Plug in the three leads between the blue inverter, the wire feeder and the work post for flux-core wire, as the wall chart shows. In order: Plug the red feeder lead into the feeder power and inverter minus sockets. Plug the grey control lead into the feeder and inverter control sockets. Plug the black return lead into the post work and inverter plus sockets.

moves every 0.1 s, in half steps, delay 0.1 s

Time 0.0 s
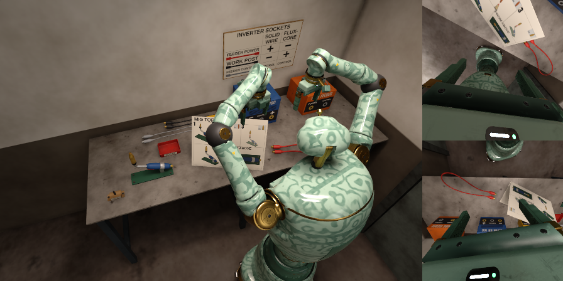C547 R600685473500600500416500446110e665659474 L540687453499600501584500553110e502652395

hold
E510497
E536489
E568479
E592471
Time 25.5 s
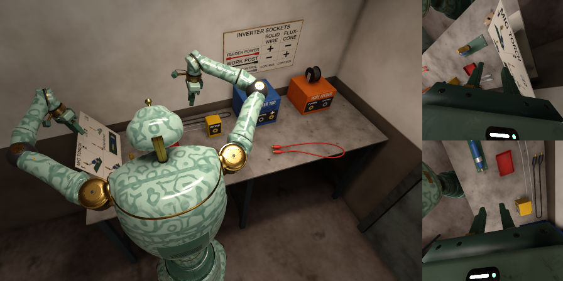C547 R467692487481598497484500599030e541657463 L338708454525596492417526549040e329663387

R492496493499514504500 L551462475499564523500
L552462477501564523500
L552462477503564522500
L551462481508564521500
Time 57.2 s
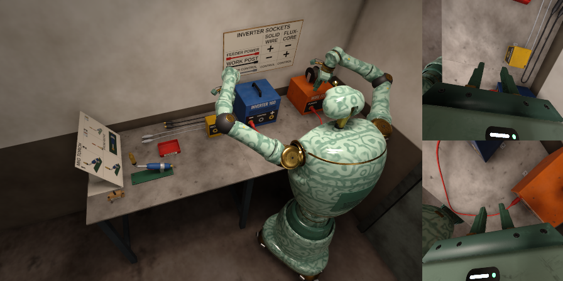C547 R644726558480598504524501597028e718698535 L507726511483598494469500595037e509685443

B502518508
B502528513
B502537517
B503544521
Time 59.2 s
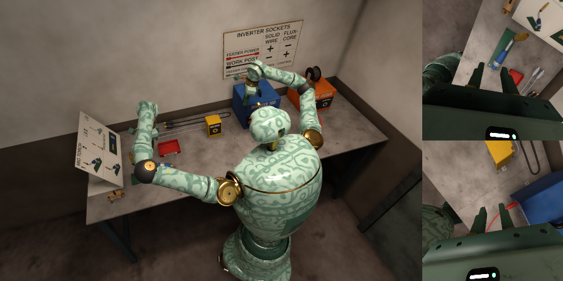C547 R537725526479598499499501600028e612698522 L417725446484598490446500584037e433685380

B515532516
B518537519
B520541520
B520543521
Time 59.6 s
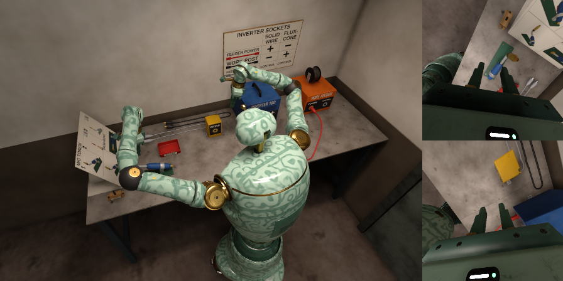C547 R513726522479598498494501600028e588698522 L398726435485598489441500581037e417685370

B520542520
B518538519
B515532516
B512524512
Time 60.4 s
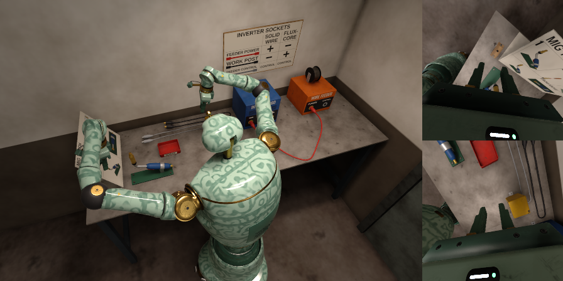C547 R478725513480598497486501599028e556698520 L370726418486598488435500576037e396685356

B511516509
B514522513
B517528515
B520531517
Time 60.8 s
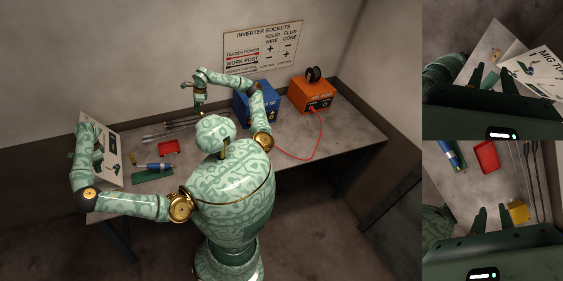C547 R465726510480598496483501598028e540698519 L360726412486598487433500574037e387685350

B521533518
B521534519
B521534519
B520531517
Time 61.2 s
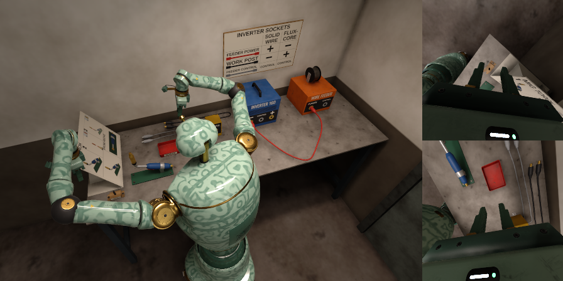C547 R441726504480598495477501597028e516698517 L342726400487598487429500570037e372685339

B518528515
B515523513
B511517510
B507511506
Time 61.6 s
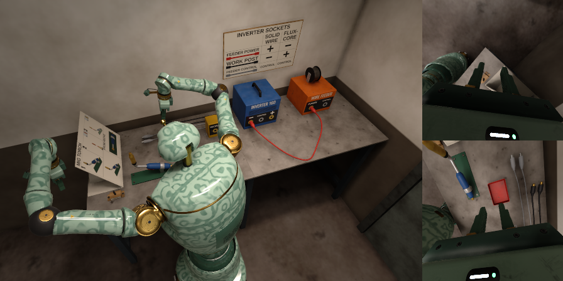C547 R423726498481598494473501596028e499698515 L328726390488598486426500567037e362685331

hold
hold
hold
hold
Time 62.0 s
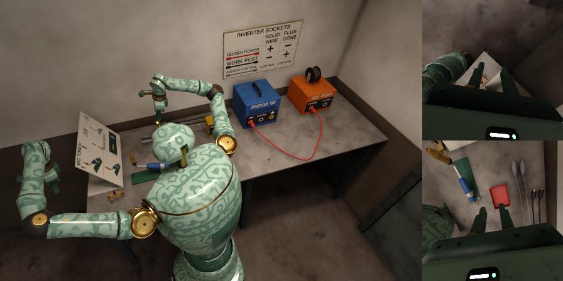C547 R421725497480598494472501596028e497698514 L326726388488598486426500567037e361685330

hold
hold
hold
R489508509500500503500
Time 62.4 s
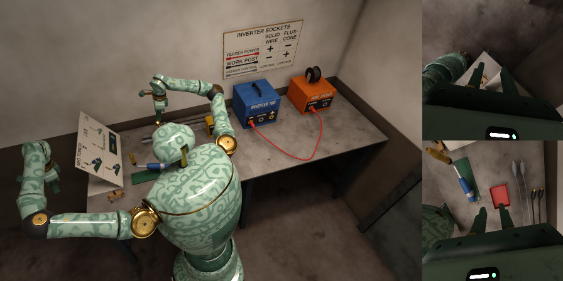C547 R421726497480598494472501596028e497698514 L326726388488598486426500567037e361685331

R473520524498500504500
R453536544498500507500
R435548560498500510500
R423558570496500514500
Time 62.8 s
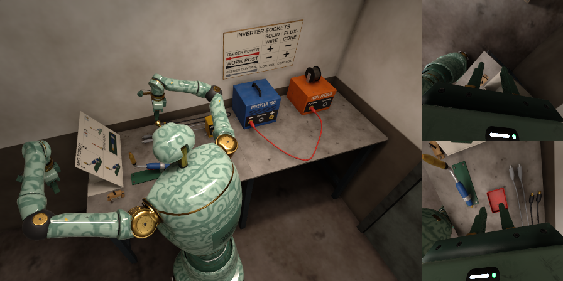C547 R413731504477597493472501596028e492702515 L326726388488598486426500567037e361685331

R417562576498500515500
R417564576498500515500
R422568572499500514500
R435574560499502511500
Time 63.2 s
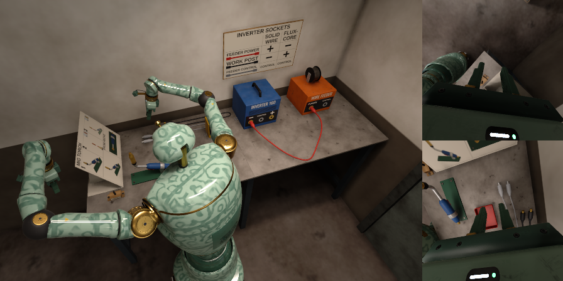C547 R395745520468594489472501596028e480711513 L326726388488598486426500567037e361685331

R452580545499502511500
R468588531
R480594520501500504500
R483594515501500504500
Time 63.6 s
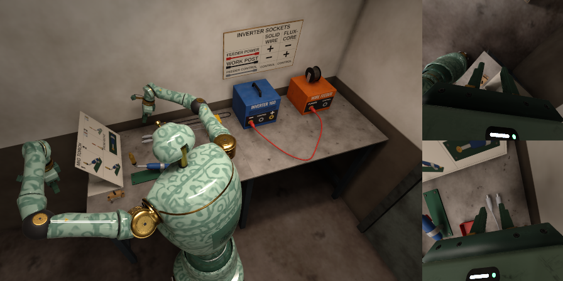C547 R386763528463592488472501596028e474722510 L326726388488598486426500567037e361685331

R486586512
R491564508
R495540507
R498518501
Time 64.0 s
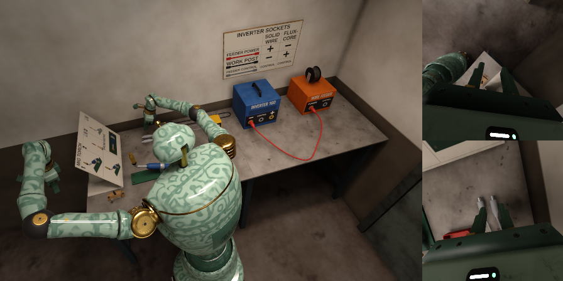C547 R384780531462592488472500596028e471729508 L326726388488598486426500567037e361685331

hold
hold
R503512500
R503530500500500503500
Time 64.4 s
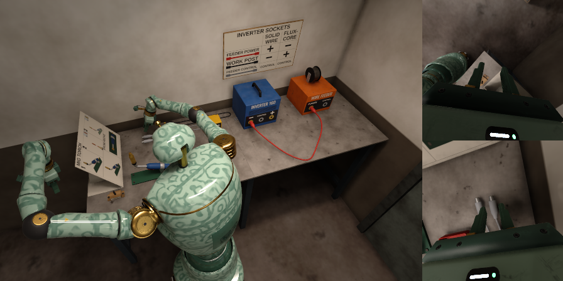C547 R383782531461592489472500596028e471730508 L326726388488598486426500567037e361685331

R504544499
R504550499
R503548497500502500500
R500538497
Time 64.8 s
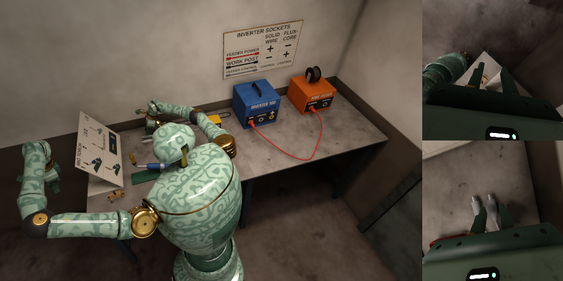C547 R384791531460591488472500596028e471736507 L326726388488598486426500567037e361685331

R500528500
R500520500
R502510499
hold
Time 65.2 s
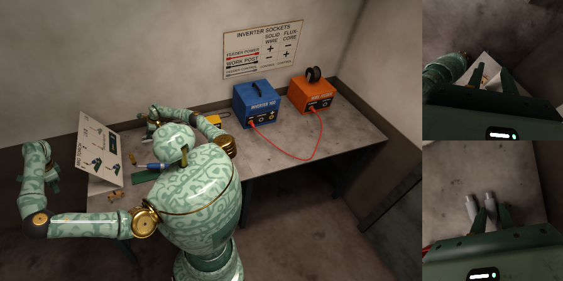C547 R384797531460591489473500596028e470738506 L326726388488598486426500567037e361685331

hold
hold
R500498500500500500472
hold
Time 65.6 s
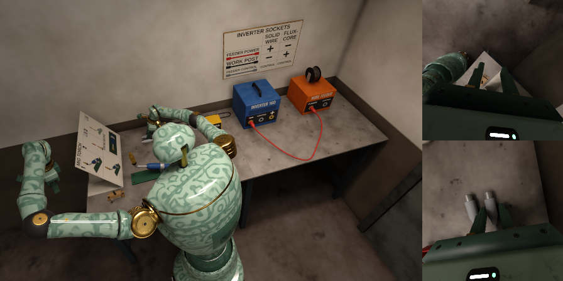C547 R384797531460591489473500596021e470738506 L326726388488598486426500567037e361685331

hold
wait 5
R502490499
R502476499
R506456498
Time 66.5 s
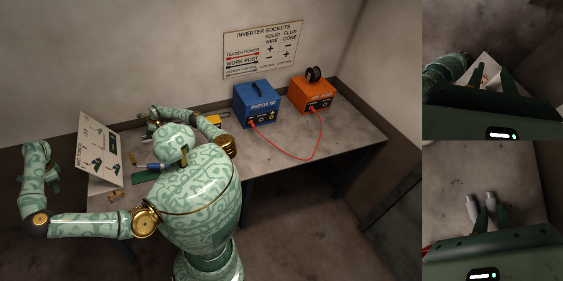C547 R384795531460591489473500596021e471737506 L326726388488598486426500567037e361685331

R513440494500504500500
R527420492500510500500
R542408484499516498500
R561406476499524498500e580468533
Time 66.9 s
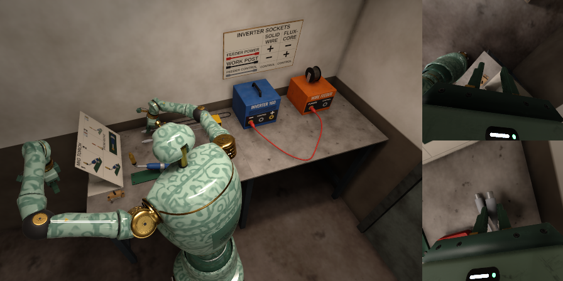C547 R389779529460591492480499598021e481730512 L326726388488598486426500567037e361685331

R580414470499532498500
R596430464499538498500
R607444459499544498500
R613454456497546497500
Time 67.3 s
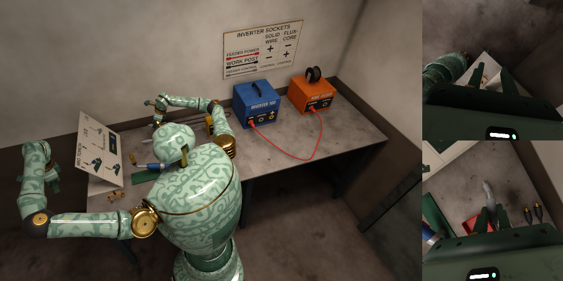C547 R409764521459591504508499600021e503724518 L326726388488598486426500567037e361685331

R616458456496548498500
R612462457497546497500
R603466460499542498500
R577474469499530498500
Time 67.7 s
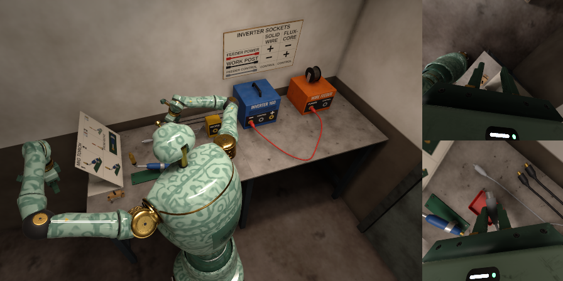C547 R432755512462591517540500591021e522720517 L326726388488598486426500567037e361685331

R551482482499520498500
R525492492
R506496498499504498500
R502498499
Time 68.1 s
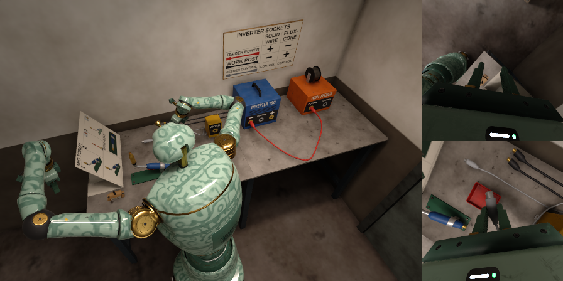C547 R439753509464591520549500587021e526719516 L326726388488598486426500567037e361685331

hold
R500500500
R497500500
R495500497500498500500 B500499498
R489498494 B500498496
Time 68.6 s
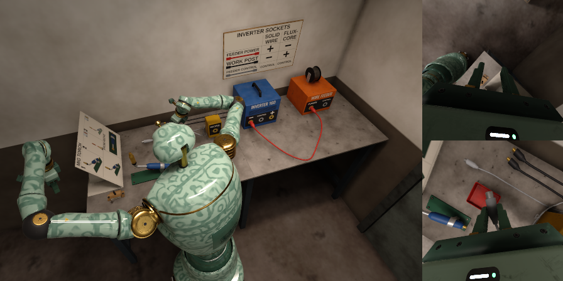C547 R438753509464591520549500587021e526719516 L326726388488598486426500567037e361685331

R488498492500498500500 B500498494
R484498491500496500500 B499497492
R477498489500496500500 B499497491
R475498488500496500500 B499496489
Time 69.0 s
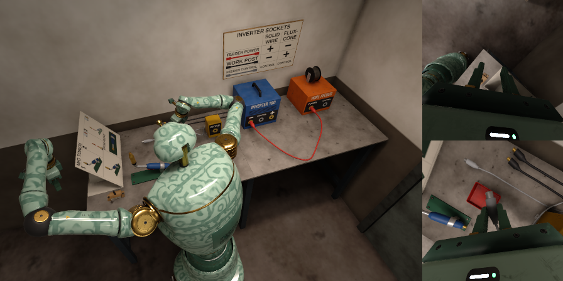C547 R438753509464591520548500587021e525719517 L327726392488598486427500568037e361685334

R471500483500496500500 B499495487
R468500483500494500500 B499495486
R464498482500494500500 B499494485
R461498480501494501500 B498494484
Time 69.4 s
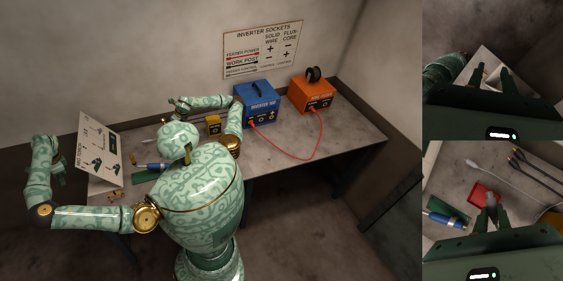C547 R438753509465591520549500587021e525719518 L330726400487598487430500571037e361685341

R459498479501492501500 B498493483
R457498475500492500500 B498493481
R454498476500492500500 B498492480
R449498475499492501500 B498492479
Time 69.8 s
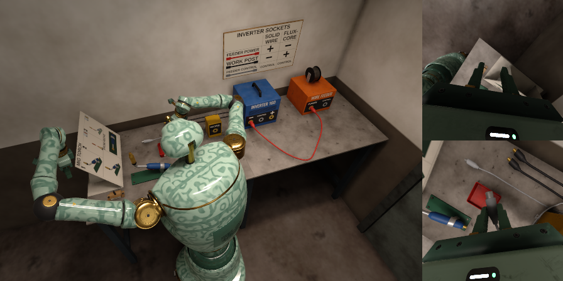C547 R438753509465591520549500587021e525719519 L334726410486598488434500575037e362685350

R447498475499492501500 B498492478
R445500472500490500500 B498491477
R446498471502490501500 B498491477
R446498472502490501500 B498491477
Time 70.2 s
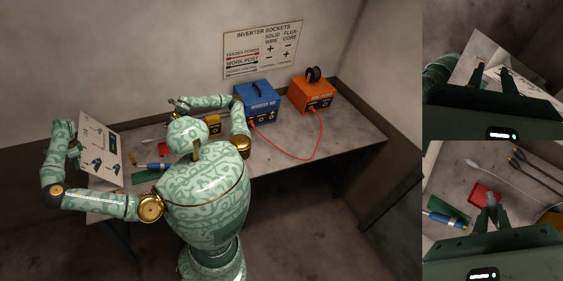C547 R438753509465591520548500587021e525718518 L339726422485598489439500579037e363685361

R445498470500490500500 B498491476
R443498470500490500500 B498491476
R442498471500490503500 B498491476
R441498469501490503500 B498490475
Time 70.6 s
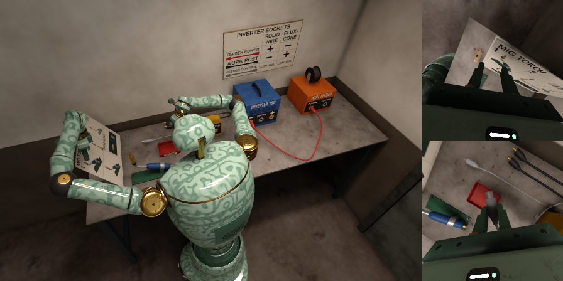C547 R438753509465591520548500588021e525718516 L346726435485598490445500583037e366685372

R443498470500490500500 B498490475
R444498469500490500500 B498491476
R443498470500490500500 B498491476
R443498471500490500500 B498491477
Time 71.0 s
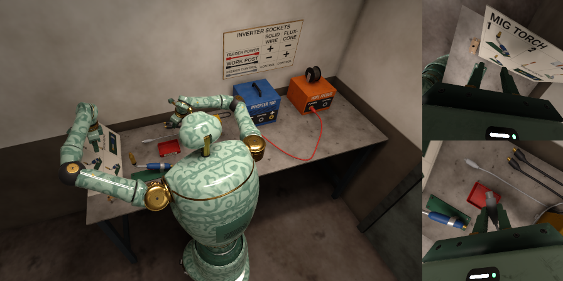C547 R438753509465591519548500588021e526717514 L354726448484598491451500587037e369685383

R447498472501492503500 B498491477
R451498474501492503500 B498492478
R453498474500492500500 B498492479
R451498473500492500500 B498492480
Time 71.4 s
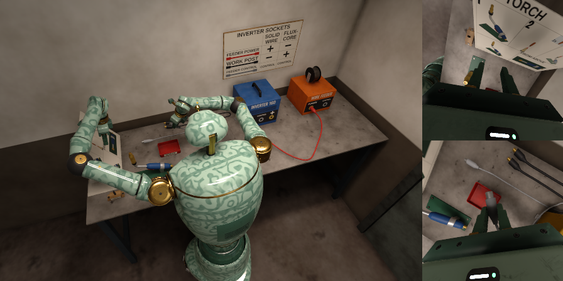C547 R438753510464591520548500587021e527716510 L362726459483598492457500590037e372685393

R454498476502492501500 B498492481
R459500479502492501500 B498493482
R461500479499494502500 B498494483
R463498480499494502500 B499494484
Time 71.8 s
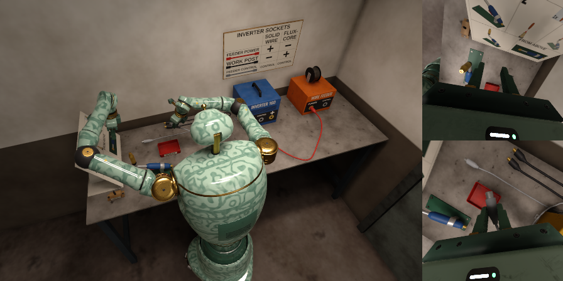C547 R438753510464591520548500588021e528716506 L369726467483598493462500593037e376685401

R466498482500494500500 B499494486
R472498485500494500500 B499495487
R473498486 B499496488
R477498487500496500500 B499496490
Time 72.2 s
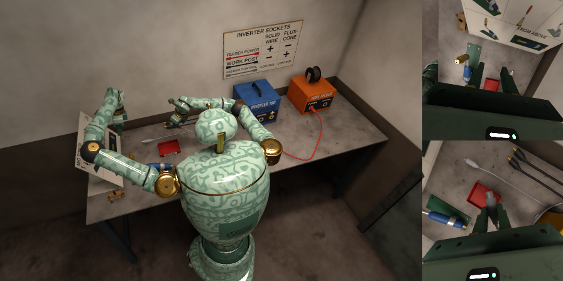C547 R439753510464591519548500587021e529715503 L375726474483598494466500594037e379685407

R481500489 B499497492
R487498493502498501500 B500498494
R489498494 B500498495
R493498496
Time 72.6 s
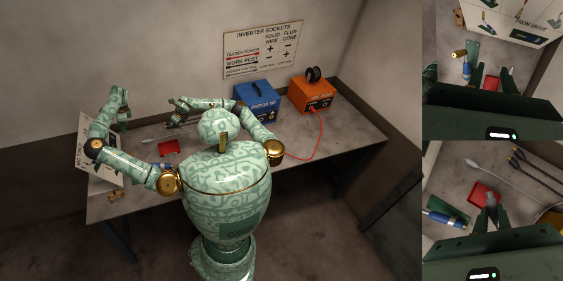C547 R438753510464591520549500587021e529715502 L378726477483598494469500595037e380685410

R499498497
hold
hold
hold
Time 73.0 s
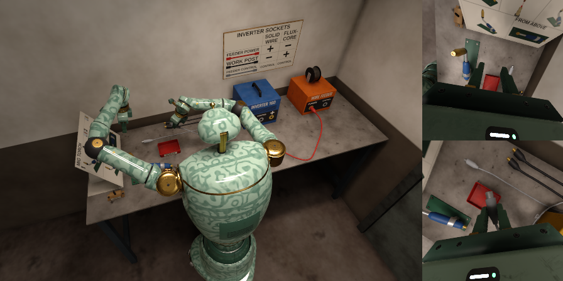C547 R438753509464591520549500587021e529715502 L378726477483598494469500595037e380685410

L504508514499500502500
L506520532499500504500
L511538556497500508500
L514552577497500509500
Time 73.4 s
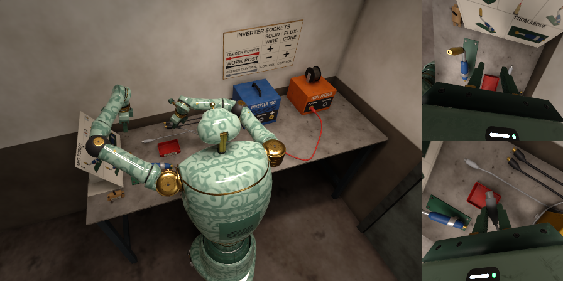C547 R438753509464591520549500587021e529715502 L379729482481598493469500595037e382685417

L515560592498502512500
L515566598497502514500
L517570594497502514500
L517572588498502512500
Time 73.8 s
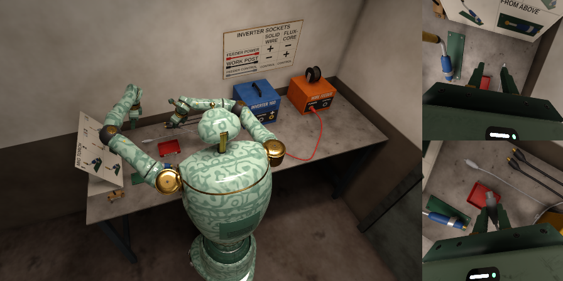C547 R438753510464591520549500587021e529715502 L382743502472595490469501595037e391691438

L512576572499502510500
L510582552
L506588532503500505500
L504592520
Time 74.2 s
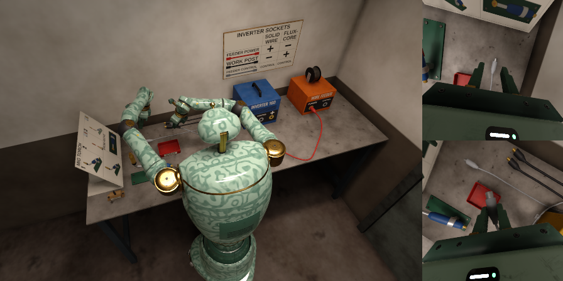C547 R438753510464591520549500587021e529715502 L385760516467594488469501595037e399703451

L504590514501502503500
L502580511501502503500
L501560509
L503538505
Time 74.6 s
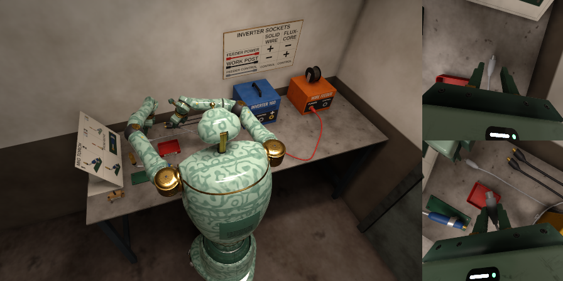C547 R438753510464591520549500587021e529715502 L385778519465593489470500595037e402713455

L501516503
L500504500
hold
hold
L501512498499500502500
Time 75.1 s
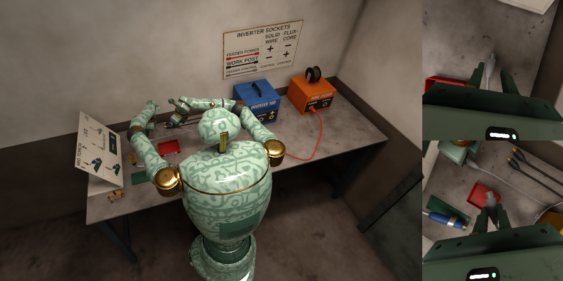C547 R438753510464591520549500587021e529715502 L385782520465593489470500595037e402715456

L501526496
L501540496
L499546497
L499544497
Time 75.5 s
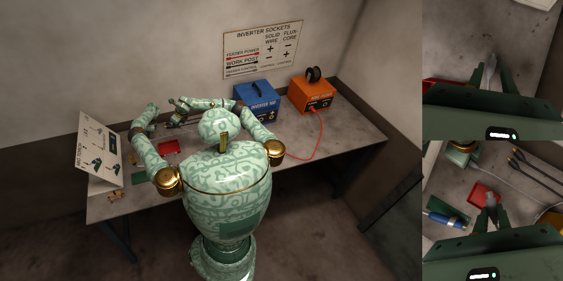C547 R438753510464591520549500587021e529715502 L385789520464593489470500595037e403720456

L501534498
L501524498
L501516498
hold
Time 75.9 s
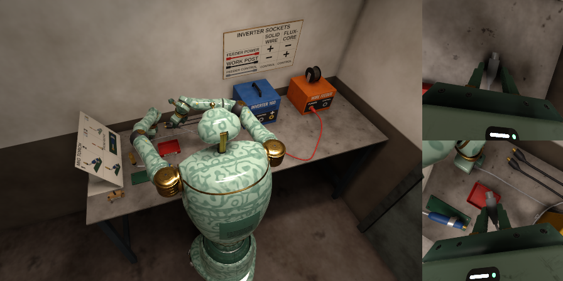C547 R438753510464591520549500587021e529715502 L385796519464593489470500595037e404724457

hold
L502498501500502500463
hold
hold
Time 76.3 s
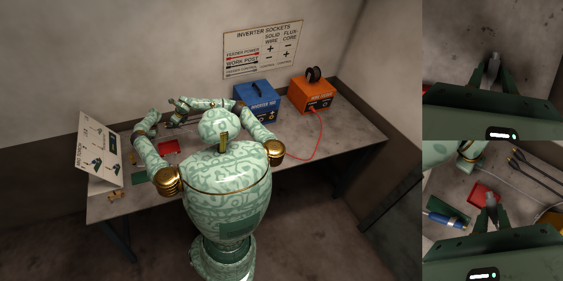C547 R438753510464591520549500587021e529715502 L385797520464593489470500596021e404724457

hold
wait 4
L501490498
L501478498
R503496499 L501458498
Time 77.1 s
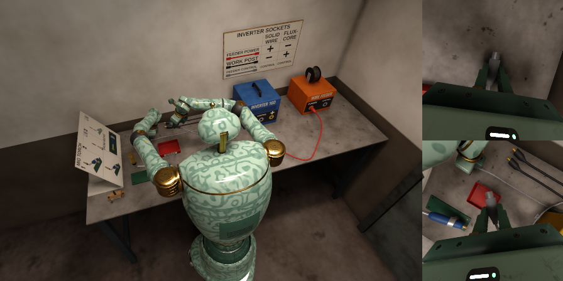C547 R438753510464591520549500587021e529715502 L385795520464593489471500596021e403722457

R504490499 L501440496498502499500
R510474501500504500500 L503420492500508500500
R518458504500506500500 L504406489500514500500
R523442506500506500500 L505396485500520500500
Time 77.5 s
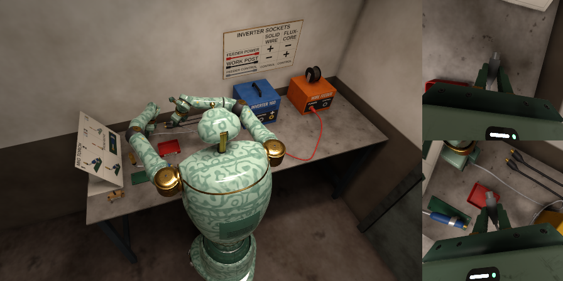C547 R440748510465591521551500586021e530712502 L385779518463593491477500597021e399711453

R529430508500508500500 L508388482498524499500e475436466
R531426508500510500500 L509386480498524499500e481436464
R532424511501510498500 L509386480498524499500
R531424508499508497500 L508386482498524499500
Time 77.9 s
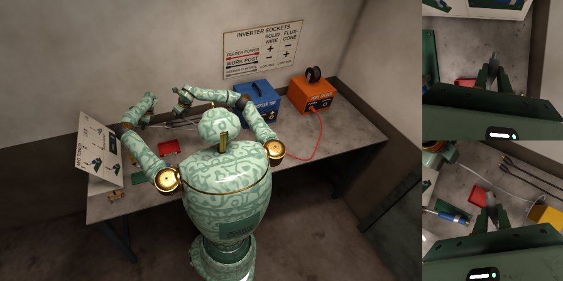C547 R447732513466591524557500582021e535702502 L387755514462592498495500600021e395697445

R533424509498510499500 L508386482501524498500
R532424511500510500500 L511386480501524498500
R530422510500510500500 L509386480498526499500
R533424509500510500500 L511388480498526499500
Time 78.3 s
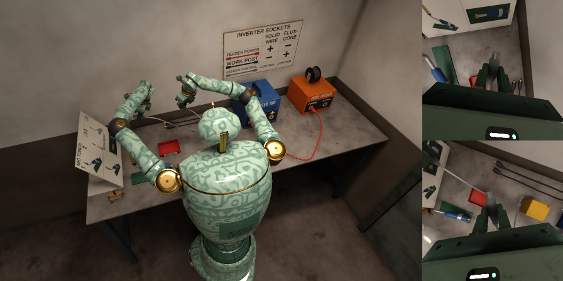C547 R453716515468591525562500578021e538691500 L389730510463593505514500599021e395683437

R541430510500510500500 L513394481500524500500
R558444515501512498500 L522410480500526500500
R576460517501516498500e553482505 L530432481500528500500
R601478519500520500500 L540458482500530500500
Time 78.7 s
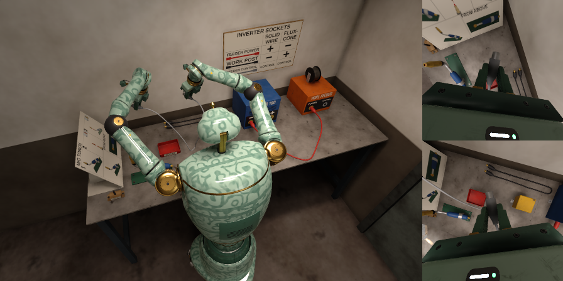C547 R466704518471591529570500572021e547684499 L393711506465593513533500594021e397674430

R619490523500522500500 L547476480500534500500
R629496525498522499500 L551484479498534499500
R630498523499524497500 L552484477498534499500
R630500523499524497500 L552486477500534500500
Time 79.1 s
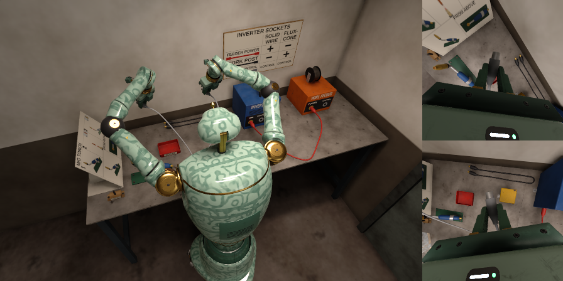C547 R492702524475591533581500559021e570685501 L404707502468593521556501583021e396671425

R629500525499524497500 L554486478501532498500
R631500523499524497500 L553488480499532497500
R630500523501524498500 L553488480498534499500
R623500523500522500500 L549486479500532500500
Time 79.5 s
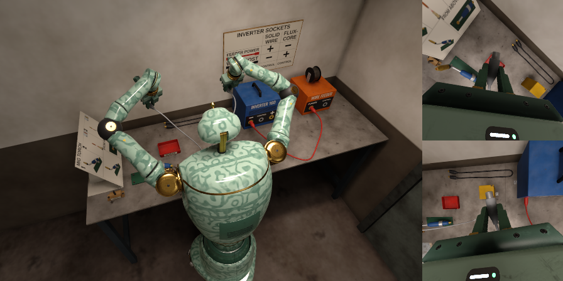C547 R520702529482591537590500544021e592687496 L415705497475593528575501566021e395670421

R611500521498522499500 L545488479501530498500
R585500516499516497500 L534492486499522497500
R554500510501510498500 L520494490499514497500
R526500505501506498500 L508496494
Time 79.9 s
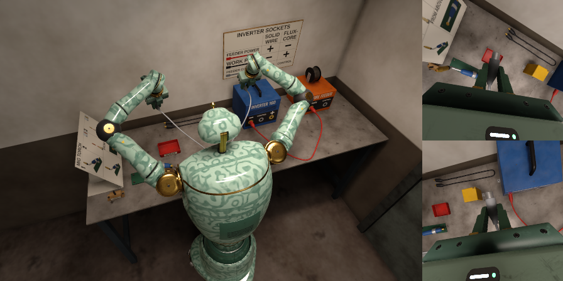C547 R539703532486591538594500533021e604689490 L423703494480593532585500552021e394670419

L503498497500502500500
hold
hold
hold
